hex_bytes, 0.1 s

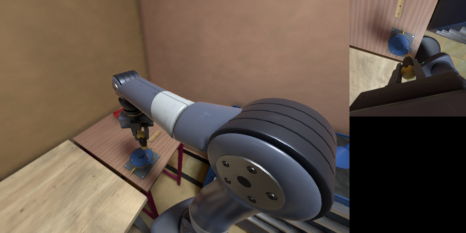R -131 376 328, 0 100 1, 100 0 10, 31. Base. Camera 612, 0 64 77, 100 0 0

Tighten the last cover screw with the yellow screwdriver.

7FD8037F97F87FC527CED800800800
